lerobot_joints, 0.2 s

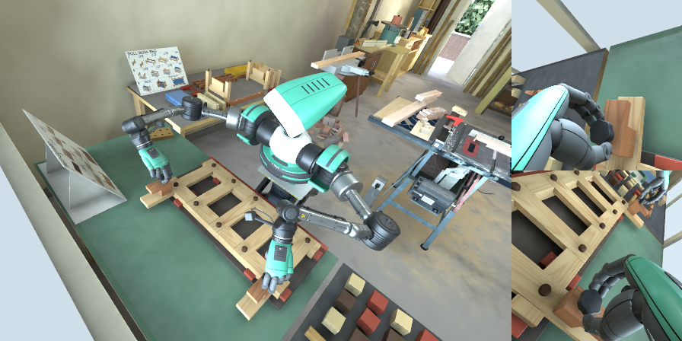R joints 110 57 -85 76 127 -91 -74, 546 -270 136, 0 0 -100, -12 99 0, 31, tips 14 23 124, 24 70 125, 6 68 125, -10 40 66, -22 39 60. L joints 104 63 -76 113 58 -99 80, 554 289 136, -1 1 -100, -81 -59 0, 30, tips 16 -24 124, 23 -69 125, 6 -69 125, -10 -40 64, -22 -39 58. Torso joints 161. Base. Camera 914 402 849, -64 -42 -65, -65 74 16
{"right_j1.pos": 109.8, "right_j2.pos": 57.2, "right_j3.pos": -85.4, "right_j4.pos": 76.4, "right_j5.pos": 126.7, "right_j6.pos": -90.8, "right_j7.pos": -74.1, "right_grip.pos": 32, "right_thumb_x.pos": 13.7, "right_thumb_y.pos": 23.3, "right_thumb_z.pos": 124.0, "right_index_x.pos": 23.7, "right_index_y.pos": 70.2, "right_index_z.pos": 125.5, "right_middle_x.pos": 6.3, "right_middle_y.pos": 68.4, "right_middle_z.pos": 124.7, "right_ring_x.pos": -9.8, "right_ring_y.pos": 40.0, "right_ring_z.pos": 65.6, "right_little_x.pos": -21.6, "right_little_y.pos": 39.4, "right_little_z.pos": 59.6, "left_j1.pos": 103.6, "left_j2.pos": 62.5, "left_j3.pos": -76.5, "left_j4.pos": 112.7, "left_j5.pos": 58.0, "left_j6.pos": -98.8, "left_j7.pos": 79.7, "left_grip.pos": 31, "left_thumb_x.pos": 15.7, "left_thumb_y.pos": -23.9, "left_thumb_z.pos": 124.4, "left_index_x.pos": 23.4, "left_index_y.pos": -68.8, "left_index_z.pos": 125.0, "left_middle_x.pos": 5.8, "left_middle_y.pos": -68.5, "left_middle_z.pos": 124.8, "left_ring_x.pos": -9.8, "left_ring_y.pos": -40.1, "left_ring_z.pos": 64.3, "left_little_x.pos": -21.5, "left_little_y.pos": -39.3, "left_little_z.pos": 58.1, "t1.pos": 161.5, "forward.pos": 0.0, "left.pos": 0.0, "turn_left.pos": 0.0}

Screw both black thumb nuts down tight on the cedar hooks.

{"right_j1.pos": 112.5, "right_j2.pos": 67.6, "right_j3.pos": -88.2, "right_j4.pos": 92.0, "right_j5.pos": 118.8, "right_j6.pos": -72.8, "right_j7.pos": -44.4, "right_grip.pos": 13, "right_thumb_x.pos": 19.7, "right_thumb_y.pos": 59.3, "right_thumb_z.pos": 110.0, "right_index_x.pos": 21.7, "right_index_y.pos": 51.2, "right_index_z.pos": 119.5, "right_middle_x.pos": 5.3, "right_middle_y.pos": 52.4, "right_middle_z.pos": 117.7, "right_ring_x.pos": -9.8, "right_ring_y.pos": 39.8, "right_ring_z.pos": 63.0, "right_little_x.pos": -20.6, "right_little_y.pos": 39.4, "right_little_z.pos": 56.6, "left_j1.pos": 102.9, "left_j2.pos": 71.4, "left_j3.pos": -75.6, "left_j4.pos": 114.3, "left_j5.pos": 67.2, "left_j6.pos": -78.9, "left_j7.pos": 49.5, "left_grip.pos": 15, "left_thumb_x.pos": 17.8, "left_thumb_y.pos": -55.0, "left_thumb_z.pos": 113.4, "left_index_x.pos": 21.4, "left_index_y.pos": -53.8, "left_index_z.pos": 121.0, "left_middle_x.pos": 5.7, "left_middle_y.pos": -55.3, "left_middle_z.pos": 120.0, "left_ring_x.pos": -9.8, "left_ring_y.pos": -40.1, "left_ring_z.pos": 61.3, "left_little_x.pos": -20.4, "left_little_y.pos": -39.3, "left_little_z.pos": 56.1, "t1.pos": 161.7, "forward.pos": 0.0, "left.pos": 0.0, "turn_left.pos": 0.0}
